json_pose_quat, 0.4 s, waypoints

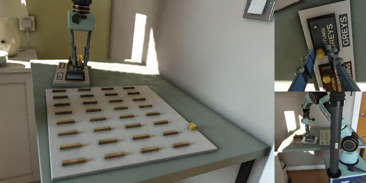R 468 283 75, -1 1 -100, -97 23 1, 29. Base. Camera 195 -588 319, 50 78 -37, 86 -50 11
{"arm": {"position": [0.468, 0.283, 0.075], "rotation": [0.001, 0.621, -0.784, -0.008], "gripper": 0.029}, "base": [0.000, 0.000, 0.000]}

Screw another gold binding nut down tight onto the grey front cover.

{"arm": {"position": [0.467, 0.284, 0.075], "rotation": [-0.003, 0.910, -0.415, -0.004]}}
